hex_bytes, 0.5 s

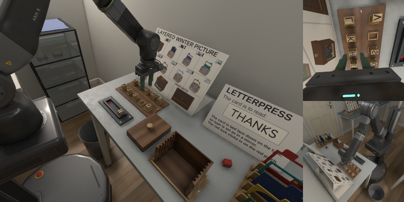R 3 449 624, 0 100 0, -74 0 -67, 41. Base. Camera 1286, 4 66 75, 100 -6 0

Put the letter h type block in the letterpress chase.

8047E785F800800800A10800800800
